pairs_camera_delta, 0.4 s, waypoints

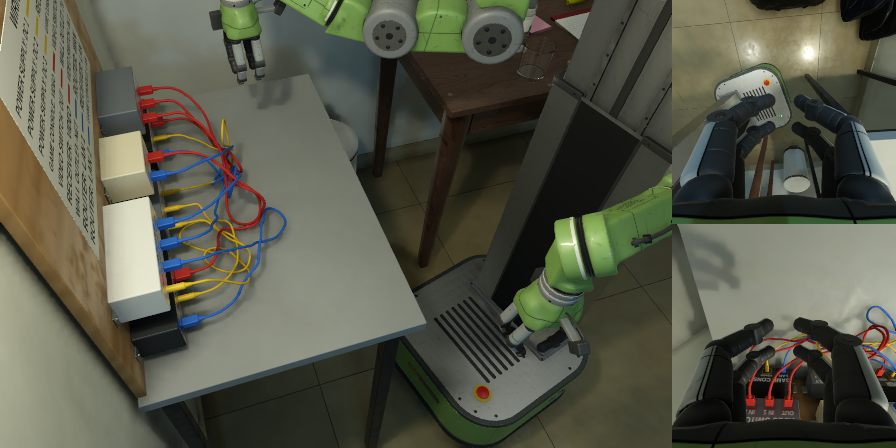R -182 -313 1081, -1 63 77, 38 72 -58, 21, tips 18 -19 147, 18 19 147, -18 19 147, -18 -19 147. L 313 186 867, -1 63 78, -98 15 -13, 20, tips 18 18 147, 18 -18 147, -18 -18 147, -18 18 147. Base. Camera 841, 0 -63 -78

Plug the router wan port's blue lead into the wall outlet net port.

R: position x=+5 y=-10 z=+7 rotation rx=+0.4 ry=+0.2 rz=-0.2 grip=-1 thumb thumb_x=+0 thumb_y=+0 thumb_z=+0 index index_x=+0 index_y=+1 index_z=+0 middle middle_x=+0 middle_y=+0 middle_z=+0 ring ring_x=+0 ring_y=+0 ring_z=+0 | L: grip=+1 thumb thumb_x=+0 thumb_y=-1 thumb_z=+0 index index_x=+0 index_y=-1 index_z=+1 middle middle_x=+0 middle_y=+0 middle_z=+0 ring ring_x=+0 ring_y=+1 ring_z=+0 | base forward=+0 left=+0 turn_left=+0.0
